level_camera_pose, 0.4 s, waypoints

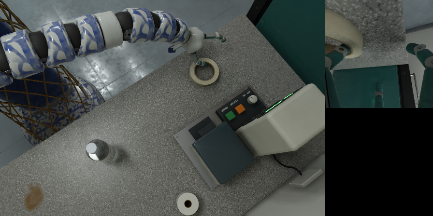R 177 893 464, 64 75 12, 21 -33 92, 114, tips 0 -65 147, 56 33 147, -56 33 147. Camera 939, 0 97 24, 100 0 0
R544723366564575512521467592114t500500500i500500500m500500500

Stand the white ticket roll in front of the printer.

R538701332554584511524473593114t500502500i499499500m501499500
